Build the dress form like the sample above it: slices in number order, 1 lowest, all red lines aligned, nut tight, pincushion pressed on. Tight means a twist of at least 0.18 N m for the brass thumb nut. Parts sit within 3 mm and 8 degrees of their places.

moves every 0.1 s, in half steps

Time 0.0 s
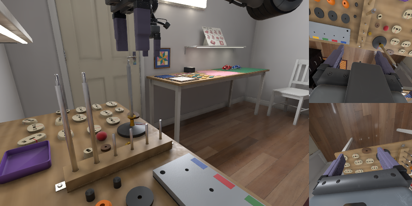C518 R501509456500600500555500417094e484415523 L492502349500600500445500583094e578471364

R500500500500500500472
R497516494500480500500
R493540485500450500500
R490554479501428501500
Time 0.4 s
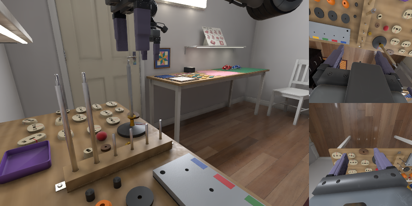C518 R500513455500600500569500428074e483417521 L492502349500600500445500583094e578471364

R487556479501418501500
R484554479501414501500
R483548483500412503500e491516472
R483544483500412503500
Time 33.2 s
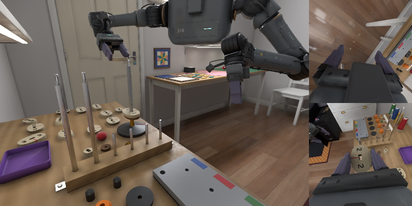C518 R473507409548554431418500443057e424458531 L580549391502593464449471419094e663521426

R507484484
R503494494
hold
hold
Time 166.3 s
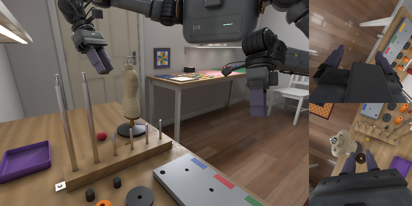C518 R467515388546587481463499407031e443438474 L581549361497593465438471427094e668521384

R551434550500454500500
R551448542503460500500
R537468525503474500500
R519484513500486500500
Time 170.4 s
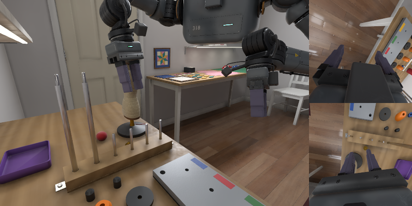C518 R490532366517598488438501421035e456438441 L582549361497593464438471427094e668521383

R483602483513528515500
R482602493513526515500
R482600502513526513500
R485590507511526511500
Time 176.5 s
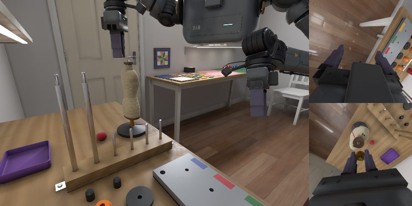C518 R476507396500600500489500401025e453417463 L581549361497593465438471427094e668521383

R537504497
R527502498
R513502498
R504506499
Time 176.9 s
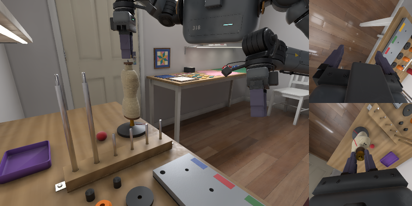C518 R482508395500600500489500401025e454417460 L582549361497593465438471427094e668521383

R500508500
R500506500
R500506500
hold
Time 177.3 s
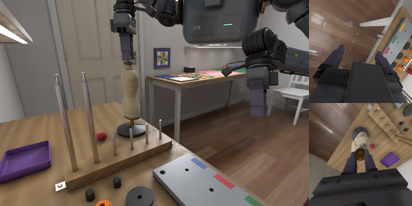C518 R482510395500600500489500401025e454417460 L581549361497593465438471427094e668521383

R500502500
R499502501
hold
hold
R499502501500546500500
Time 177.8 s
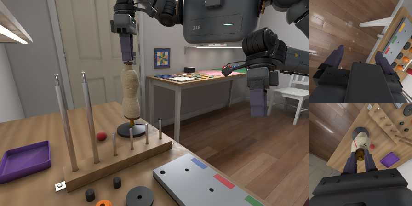C518 R482510395500600500484500401025e454417460 L582549361497593465438471427094e668521383

R499502501500590500500e497510497
R499502501500606500500
R499502501500606500500e500500500
R499502501500606500500e506490500
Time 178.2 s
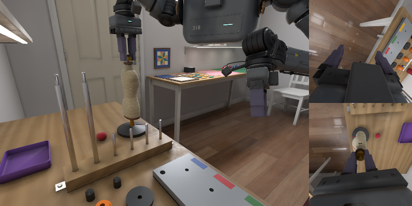C518 R482510395500600500419500442025e453419460 L582549361497593465438471427094e668521383

R499504501500606500500
R499504501500608500500
R499504501500608500500e504496499
R499504501500606500500
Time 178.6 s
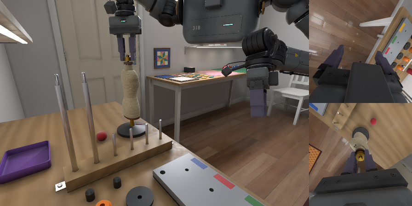C518 R482510395500600500402500519025e454419460 L581549361497593465438471427094e668521383

R499504501500606500500e500502497
R499504501500606500500
R499504501500606500500e503496497
R500504500500606500500
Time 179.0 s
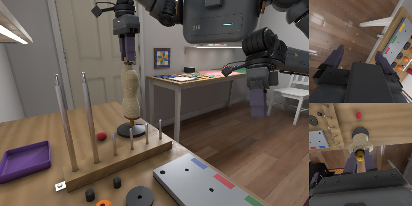C518 R482510395500600500446500584025e453419460 L581549361497593465438471427094e668521384

R500504500500606500500e499504499
R500504500500606500500e499504499
R500504500500606500500e504494499
R500504500500608500500
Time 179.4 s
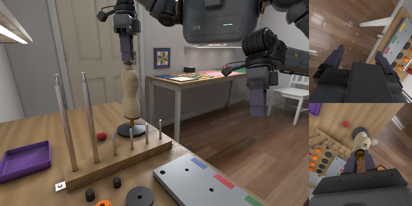C518 R482510395499600500524500597025e454418459 L581549361497593465438471427094e668521383

R500504500500606500500e496506501
R500504500499606499500e501498501
R500504500500606500500e503492500
R500504500500606500500
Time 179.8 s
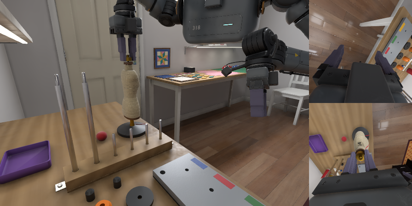C518 R482510395500600500582500558025e454418459 L581549361497593465438471427094e668521383

R500504500500606500500e494512500
R500504500500606500500e501500499
R500504500500600500500e503490503
R500504500500562500500
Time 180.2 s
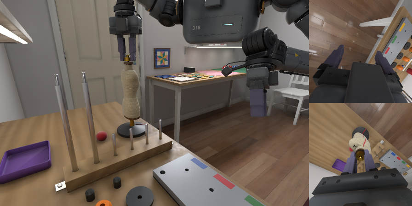C518 R482510395500600500597500477025e454418459 L581549361497593465438471427094e668521383

R500504500500522500500
hold
hold
R500500500500500500500
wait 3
R500500500500500500510
R500500500500500500508
hold
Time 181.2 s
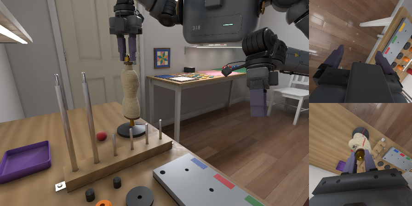C518 R482510395500600500596500472025e454418459 L581549361497593465438471427094e668521383

hold
hold
hold
R500500500500496500500
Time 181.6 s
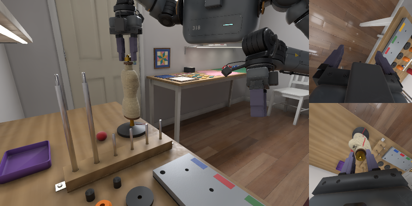C518 R482510395500600500596500472033e454418459 L581549361497593465438471427094e668521383

R500502500500462500500
R500502500500420500500
R499502501500400500500e507484501
R499500501500396500500
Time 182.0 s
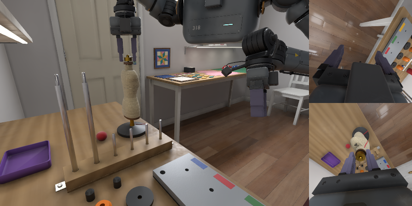C518 R482510395500600500599500512033e455417459 L581549361497593465438471427094e668521383

R500498500500394500500
R501500499500394500500e511482500
R501500499500394500500
R500498500500396500500
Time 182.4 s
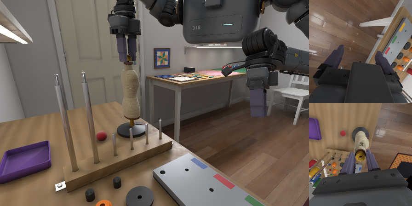C518 R482510395500600500551500586033e457413459 L582549361497593465438471427094e668521383

R499498501500396500500
R500500500500394500500e501498501
R500500500500394500500
R500498500500396500500
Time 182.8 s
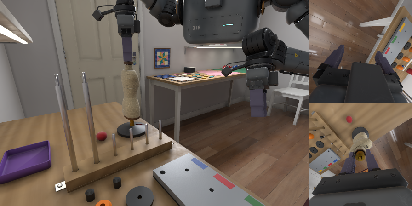C518 R482510395500600500474500596033e457412460 L582549361497593465438471427094e668521383

R500498500500396500500e500500500
R500500500500394500500
R500500500500394500500
R500498500500396500500e500498500
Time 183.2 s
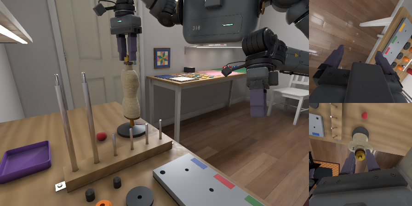C518 R482510395500600500412500548033e458411460 L581549361497593465438471427094e668521383

R500500500500396500500e494508500
R500500500500394500500
R500498500500394500500
R500498500500394500500e499502501
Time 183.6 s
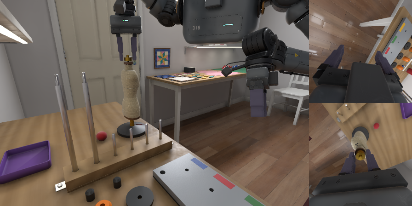C518 R482510395500600500402500480033e458411460 L581549361497593465438471427094e668521383

R500500500500396500500
R500500500500396500500
R500498500500394500500e499500501
R500498500500394500500
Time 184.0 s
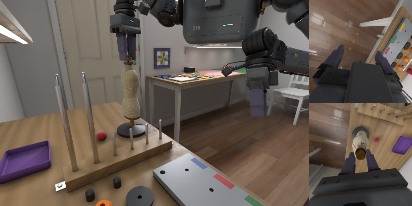C518 R482509395500600500456500410033e458411460 L581549361497593465438471427094e668521383

R499500499500394500500
R500500500500398500500
R500498500500432500500
R500500500500474500500
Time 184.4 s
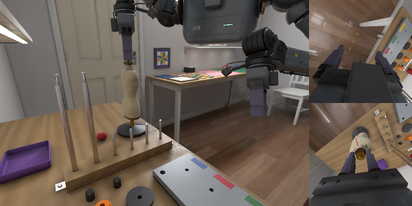C518 R482509395500600500523500403033e459409460 L581549361497593465438471427094e668521383

R500500500
R500500500500500500467
hold
hold
hold
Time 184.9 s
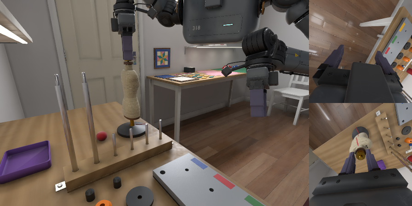C518 R482509395500600500525500403033e459409460 L581549361497593465438471427094e668521383

hold
hold
R499500501500502500500
R499500501500536500500
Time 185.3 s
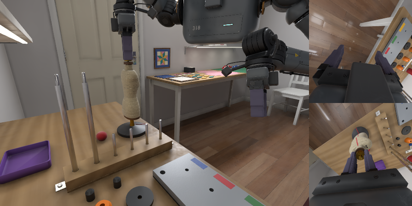C518 R482509395500600500525500403024e459409460 L582549361497593465438471427094e668521383

R499500501500578500500
R499500501500600500500
R500500500500606500500
R500500500500606500500e492512500
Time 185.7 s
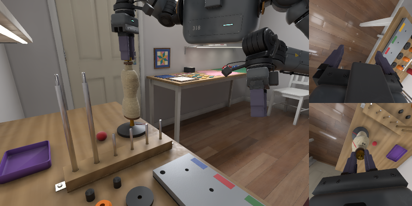C518 R482509395500600500457500410025e457413460 L582549361497593465438471427094e668521383

R500500500500604500500
R499500501500604500500
R499500501500606500500
R500500500500606500500e493510501
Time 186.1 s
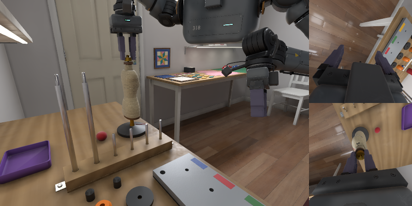C518 R482509395500600500405500468025e455417460 L582549361497593465438471427094e668521383

R500500500500606500500
R499500501500604500500
R499500501500604500500e496506501
R500500500500606500500e504490501
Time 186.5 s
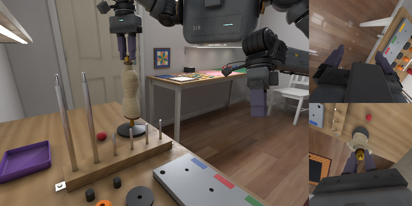C518 R482509395500600500411500546025e454419460 L582549361497593464438471427094e668521383

R499500501500606500500
R499500501500606500500e496508501
R500502500500606500500e501494501
R500502500500604500500e504490501
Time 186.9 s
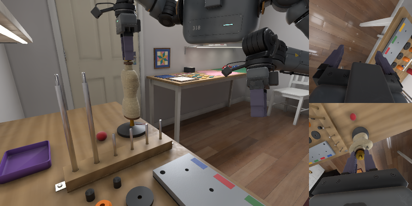C518 R482509395500600500472500596025e454418460 L582549361497593465438471427094e668521383

R499500501500604500500
R499502501500606500500
R499502501500606500500e501496501
R499502501500606500500e507486501
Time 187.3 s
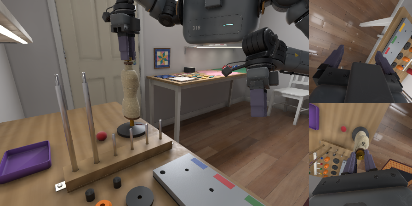C518 R482509395500600500550500587025e454418460 L582549361497593465438471427094e668521383

R499502501500606500500
R499502501500604500500e496508499
R499502501500604500500e504492499
R499502501500606500500
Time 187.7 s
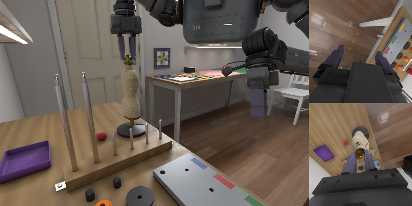C518 R482509395500600500597500524025e454418460 L582549361497593464438471427094e668521383

R499502501500604500500e499506499
R499502501500570500500
hold
R499502501500504500500
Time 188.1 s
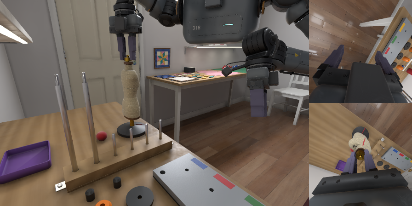C518 R482509395500600500596500474025e453419460 L582549361497593465438471427094e668521383

hold
R499502501500500500510
R499502501500498500508
hold
hold
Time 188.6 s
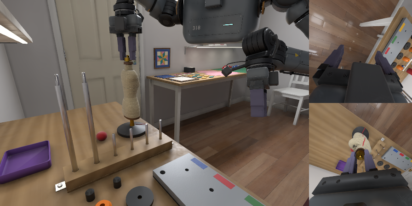C518 R482509395500600500596500473026e453419460 L582549361497593465438471427094e668521383

hold
R500500500
R501500499500496500500
R501500499500464500500
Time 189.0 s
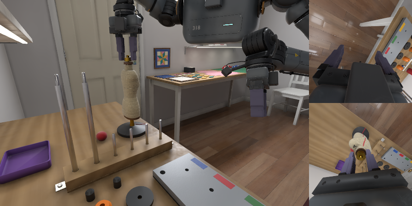C518 R482510395500600500598500478033e453419460 L581549361497593465438471427094e668521383

R500500500500422500500
R500498500500400500500e508484500
R500498500500396500500
R500500500500394500500e511484497
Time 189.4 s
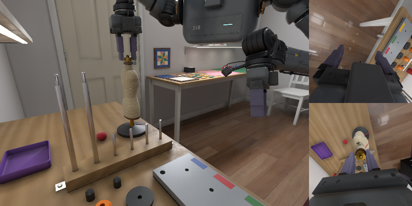C518 R482510395500600500587500550033e455416460 L581549361497593465438471427094e668521383

R501502501501394501500
R500500500500396500500
R500500500500396500500e510482501
R499500501500394500500
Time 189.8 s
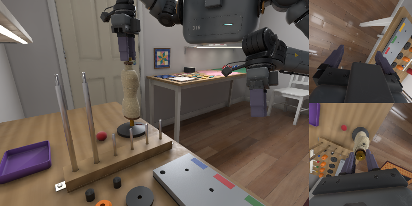C518 R482510395500600500533500594033e457413460 L581549361497593465438471427094e668521383

R500500500500394500500
R501500499500396500500
R500498500500396500500e500500500
R500500500500394500500
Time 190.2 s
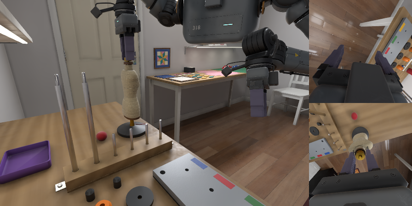C518 R482509395500600500455500589033e458411460 L582549361497593465438471427094e668521383

R500500500500394500500e497504500
R500500500500394500500
R500500500500396500500
R500500500500396500500e501498501
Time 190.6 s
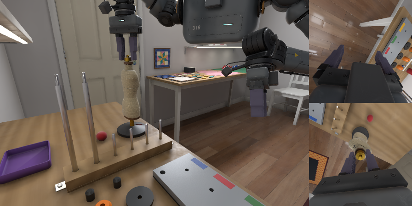C518 R482509395500600500402500520033e458411459 L581549361497593465438471427094e668521383

R500500500500394500500e494508503
R500500500500394500500
R500500500500394500500
R500500500500396500500e497502500
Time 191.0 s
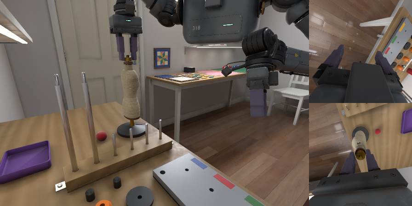C518 R482510395499600500418500443033e458411460 L581549361497593465438471427094e668521383

R500500500500396500500
R499500499500394500500
R500500500500394500500e500500500
R500500500500396500500
